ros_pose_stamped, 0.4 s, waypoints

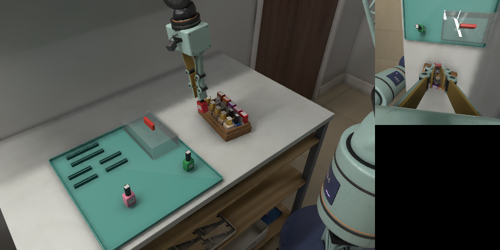R 621 -103 189, -17 3 -98, 67 -73 -14, 17. Base. Camera 528 831 827, 11 -76 -64, -99 -13 -2
pose: {position: {x: 0.6209, y: -0.1032, z: 0.1887}, orientation: {x: -0.926, y: -0.368, z: 0.074, w: 0.046}}
gripper: {position: 0.0165}
base: {forward: 0.0000, left: 0.0000, turn_left: 0.000}

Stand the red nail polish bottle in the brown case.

pose: {position: {x: 0.5472, y: -0.1818, z: 0.1750}, orientation: {x: -0.947, y: -0.304, z: 0.096, w: 0.036}}
gripper: {position: 0.0071}
base: {forward: 0.0001, left: 0.0001, turn_left: 0.000}
